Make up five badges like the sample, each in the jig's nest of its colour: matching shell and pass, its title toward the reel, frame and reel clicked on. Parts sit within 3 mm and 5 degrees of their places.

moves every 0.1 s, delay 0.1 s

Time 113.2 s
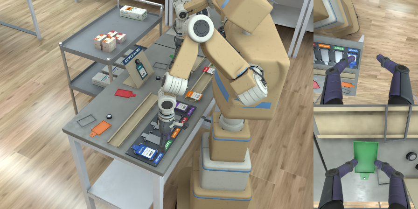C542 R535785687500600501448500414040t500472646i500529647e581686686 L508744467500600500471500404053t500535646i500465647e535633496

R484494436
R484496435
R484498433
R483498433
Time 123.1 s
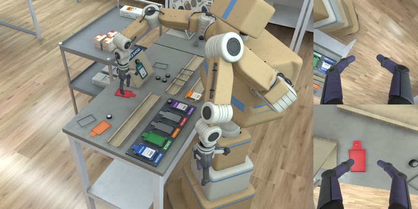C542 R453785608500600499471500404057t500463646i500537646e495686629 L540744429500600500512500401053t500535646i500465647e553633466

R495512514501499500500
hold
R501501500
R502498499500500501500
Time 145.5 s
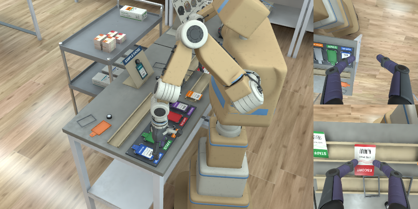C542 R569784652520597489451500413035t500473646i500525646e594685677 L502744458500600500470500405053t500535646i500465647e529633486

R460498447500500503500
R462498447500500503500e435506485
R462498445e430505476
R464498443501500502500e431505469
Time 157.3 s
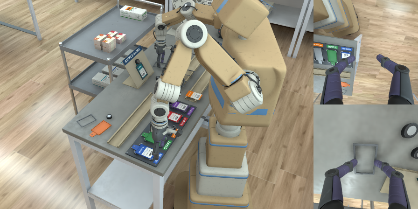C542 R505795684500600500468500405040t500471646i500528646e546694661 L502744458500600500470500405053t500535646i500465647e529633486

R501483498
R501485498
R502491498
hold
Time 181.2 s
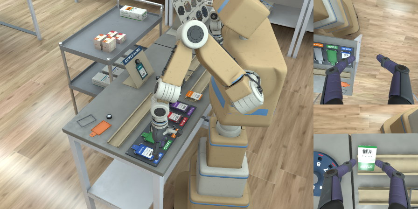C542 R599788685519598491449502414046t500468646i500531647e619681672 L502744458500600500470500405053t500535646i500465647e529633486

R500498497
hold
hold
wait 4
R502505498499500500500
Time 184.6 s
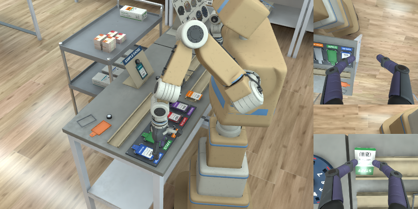C542 R600792684518598489449500414034t500472646i500523646e617682672 L502744458500600500470500405053t500535646i500465647e529633486

R501476498t500503501i500499501
R501481499t500501500i500499500
R501489499t500502500i500500501
Rt500503499i500496499
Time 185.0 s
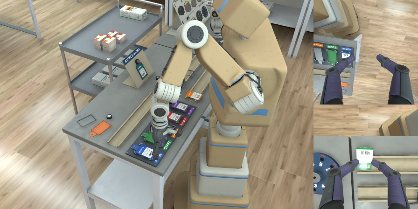C542 R600783684518598490449500414030t500475646i500522646e622679670 L502744458500600500470500405053t500535646i500465647e529633486

Rt500502500i500501500
Rt500497500i500505500
R501501499502500503500t500491501i500511501
R501504500504500506500t500491500
R501507501507500510500
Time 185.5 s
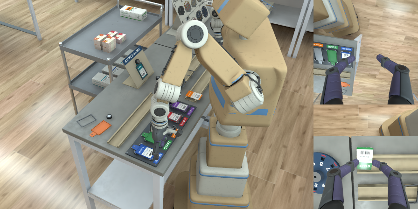C542 R600784684517598490449500414035t500473646i500525647e623679670 L502744458500600500470500405053t500535646i500465647e529633486

R500509502509499514500i500503500
R500508501508499513500
R501506500506500510500
R500503500504500506500
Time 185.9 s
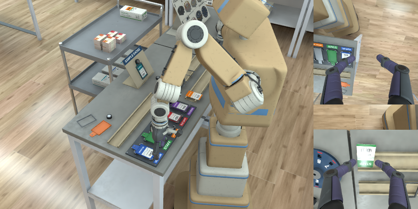C542 R599788685501600500449501414047t500468646i500531647e632679664 L502744458500600500470500405053t500535646i500465647e529633486

hold
hold
hold
hold
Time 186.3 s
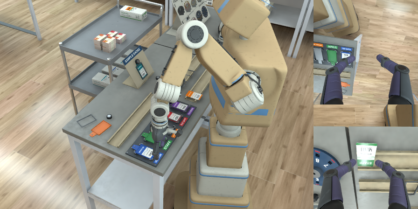C542 R599789685496600504449501414047t500468646i500531647e635680662 L502744458500600500470500405053t500535646i500465647e529633486

hold
hold
R502499500
hold
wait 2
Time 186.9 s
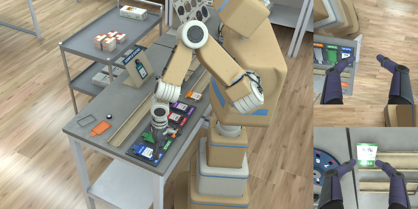C542 R599789686496600504449501414047t500468646i500531647e635680662 L502744458500600500470500405053t500535646i500465647e529633486

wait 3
R500504498
R500509498
R499511499
R500510500
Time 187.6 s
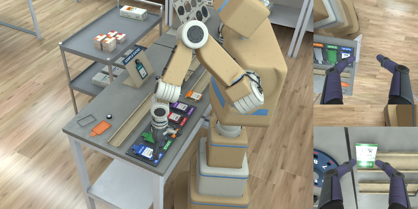C542 R599791685495600503449501414047t500468646i500531647e635681662 L502744458500600500470500405053t500535646i500465647e529633486

R500506499
hold
hold
hold
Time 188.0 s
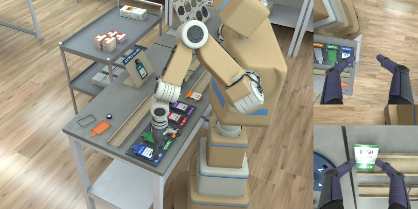C542 R599794685496600504449501414047t500468646i500531647e633683663 L502744458500600500470500405053t500535646i500465647e529633486

Rt500510500i500494499
hold
Rt500505500i500495500
Rt500502500i500496500
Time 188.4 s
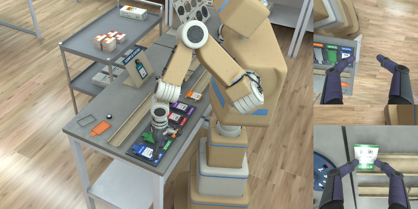C542 R599794685496600504449501414035t500475646i500527647e633683663 L502744458500600500470500405053t500535646i500465647e529633486

Rt500503499
Rt500504499i500496499
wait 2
R501495499
R501490499
R501482499e506493495
R500476499
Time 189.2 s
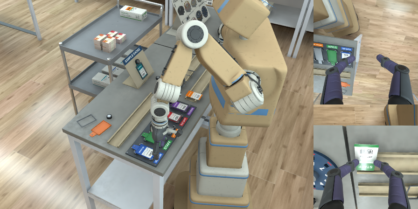C542 R599793686496600504449501414035t500475646i500527647e634682663 L502744458500600500470500405053t500535646i500465647e529633486

R501476499
R501482499
R501489499
hold
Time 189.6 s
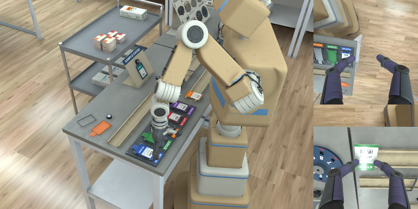C542 R599784685496600504449501414035t500475646i500527647e637678661 L502744458500600500470500405053t500535646i500465647e528633486

hold
hold
B499501504
B496503515
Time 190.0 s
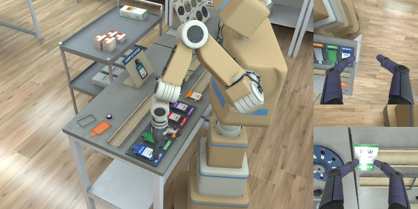C542 R599783686496600504449501414035t500475646i500527647e637677661 L502744458500600500470500405053t500535646i500465647e529633486

B491506531
B487509546
B484512559
B481513567
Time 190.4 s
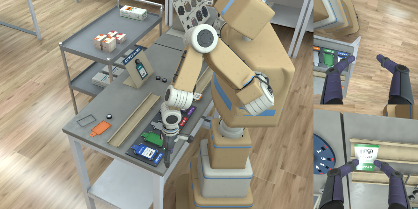C542 R585783682495600503461501408035t500475646i500527647e626677661 L517744444500600500483500402053t500535646i500465647e540633475

B480513571
R500499500 B479514573
B481513567
B484511558
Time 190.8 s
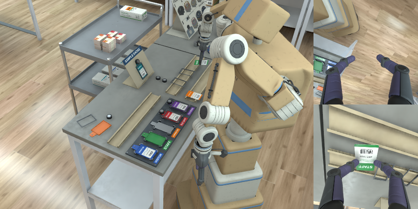C542 R565783673495600502478501403035t500475646i500527647e611677661 L541744427500600500500500400053t500535646i500465647e556633463

B488509545
B491506531
B496503514
hold
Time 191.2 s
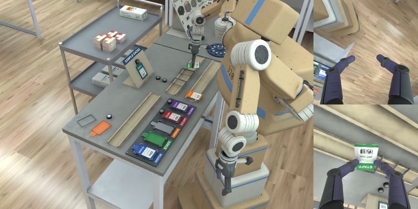C542 R554783666495600502489501401035t500475646i500527647e598677659 L559744418500600500512500401053t500535646i500465647e571633455

hold
hold
hold
hold
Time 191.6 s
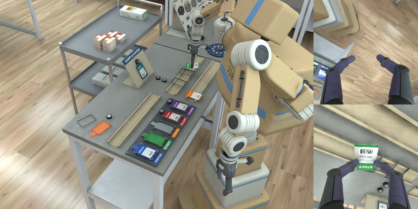C542 R553783666495600501489501401035t500475646i500527647e598677658 L558744419500600500512500401053t500535646i500465647e571633455

hold
hold
hold
R496498491500501501500
R489498482
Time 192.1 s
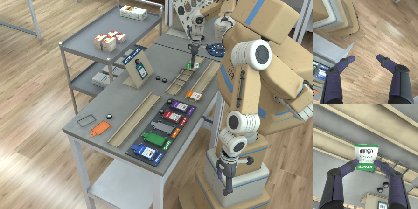C542 R554783666495600502489501401035t500475646i500527647e598677658 L558744419500600500512500401053t500535646i500465647e571633455

R481499470500502502500
R474499461500503502500
R469499453500504503500
R466498449500504504500e464512506
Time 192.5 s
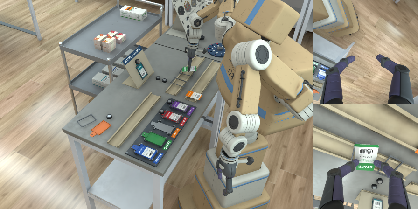C542 R544783652492600502485501401035t500475646i500527647e590680660 L558744419500600500512500401053t500535646i500465647e571633455

R466499448500505504500e455513504
R465499447500505503500e441512500
R466498447501504503500
R466498447501504504500
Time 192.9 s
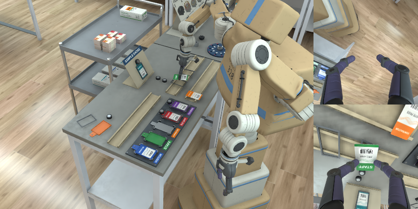C542 R532783633488599503480501402035t500475646i500527647e574684661 L558744419500600500512500401053t500535646i500465647e571633455

R467498447500505504500
R469499446500505503500
R472498445500504503500
R475498442501504504500e430504446
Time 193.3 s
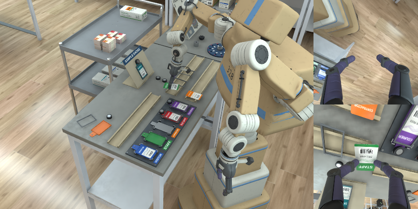C542 R517783611483598505474501404035t500475646i500528647e543686652 L558744419500600500512500401053t500535646i500465647e571633455

R479498441501505504500e437503437
R481498438501505504500e444503430
R486499438501505503500e455501427
R489499438501504503500e464495423
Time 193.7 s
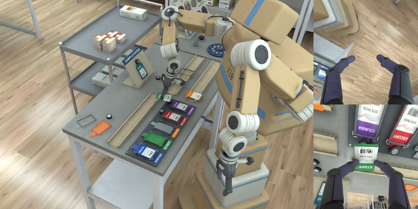C542 R508783587479597508468500405035t500475646i500527647e517688627 L558744418500600500512500401053t500535646i500465647e571633455

R491498437501504503500e474490419
R491498437501504504500e485493421
R491498437501505504500e494496425
R492498437501504503500e502494428
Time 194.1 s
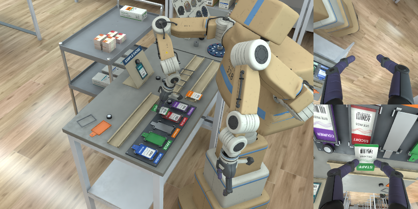C542 R503783561475596511462501408035t500475646i500528647e506686594 L558744418500600500512500401053t500535646i500465647e571633455

R491499438501504503500e509499433
R491501439500504504500e514505440
R493505443500504503500e518512445
R494508452500503503500e520514453
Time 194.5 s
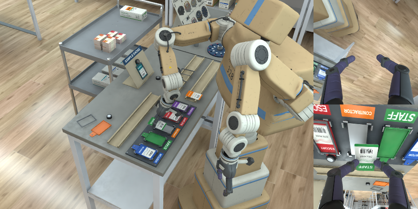C542 R499784535472595515455501411035t500475646i500528647e510685566 L558744418500600500512500401053t500535646i500465647e571633455

R496511469
R498513485500500502500
R499509496500500501500
hold
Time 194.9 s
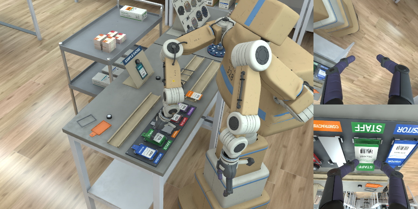C542 R497788521470594517452500412035t500475646i500528647e517691551 L558744418500600500512500401053t500535646i500465647e572633456

hold
hold
hold
hold
R501499503
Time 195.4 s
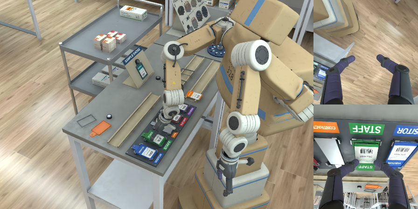C542 R497790520470594516452500412035t500475646i500528647e517692551 L558744418500600500512500401053t500535646i500465647e572633455

hold
hold
R500498501
hold
hold
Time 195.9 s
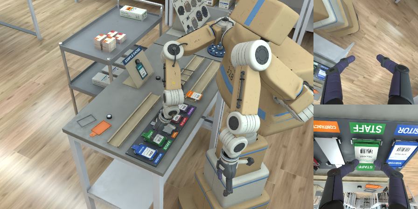C542 R497789521470594516452500412035t500475646i500528647e517692551 L558744418500600500512500401053t500535646i500465647e571633455

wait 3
R501500502499500499500
R501501502498500498500
R502503502498500498500
R503504501
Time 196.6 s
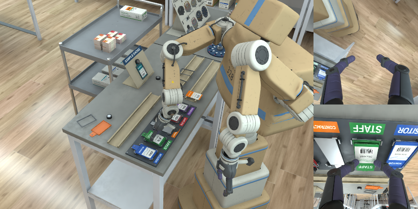C542 R497790521471595515452499412035t500475646i500528647e516692552 L558744418500600500512500401053t500535646i500465647e571633455

R503503500
R503500499
hold
hold
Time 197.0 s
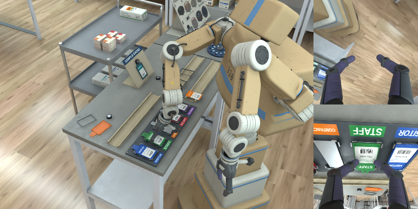C542 R498791520472595515452499412035t500475646i500528647e516693552 L558744418500600500512500401053t500535646i500465647e571633455

hold
Rt500502499i500496499
Rt500498500i500500499
Rt500493500i500503500
Rt500492500i500505500
hold
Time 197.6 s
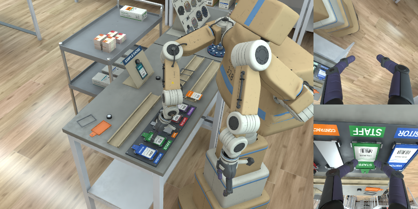C542 R498791520472595514452499412041t500471646i500529646e516693552 L558744418500600500512500401053t500535646i500465647e571633455

hold
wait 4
R501497501
R501496501
R501493502
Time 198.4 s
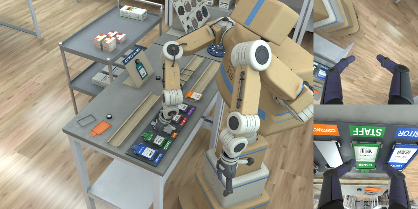C542 R498791520472595514452499412048t500467646i500532646e516692552 L558744418500600500512500401053t500535646i500465647e571633455

R501489502
R501486501
R501486501
R501489501
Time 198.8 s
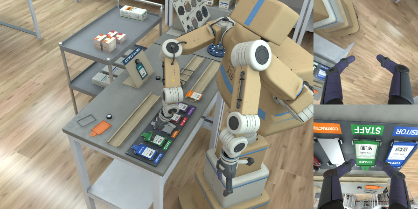C542 R498788520472595514453499412048t500467646i500532646e515690553 L558744418500600500512500401053t500535646i500465647e571633455

hold
hold
hold
B501499504
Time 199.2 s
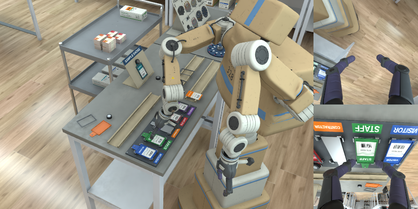C542 R498785520472595514452499412048t500467646i500532646e515689553 L558744418500600500512500401053t500535646i500465647e571633455

B506495515
B513489531
B519484547
B524481560
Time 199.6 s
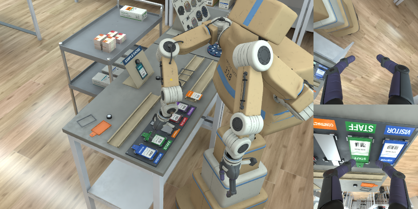C542 R493785513471595512460499408048t500467646i500532646e507689548 L562744416500600500520500402053t500535646i500465647e571633455

B528479567
B530477571
B530477571
B528478568
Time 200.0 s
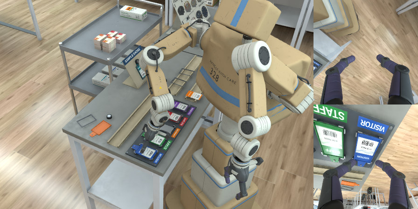C542 R483785497469595507476499403048t500467646i500532646e494689536 L568744414500600500537500407053t500535646i500465647e571633454

B523482557
B518486545
B512491528
B505495512
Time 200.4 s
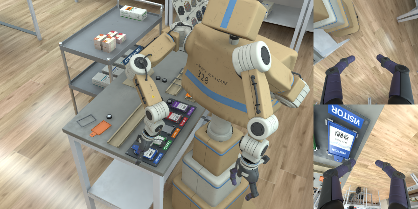C542 R478785482468595502491499400048t500467646i500532646e482689521 L574744413500600500551500414053t500535646i500465647e572633452

hold
hold
hold
hold
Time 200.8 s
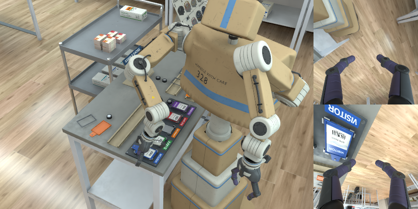C542 R478785482468595502493499400048t500467646i500532646e480688518 L575744413500600500551500414053t500535646i500465647e572633452

R493498508500498499500t500497500i500504500
R486496517500496498500
R477495527500493497500t500497500
R469495536500490496500
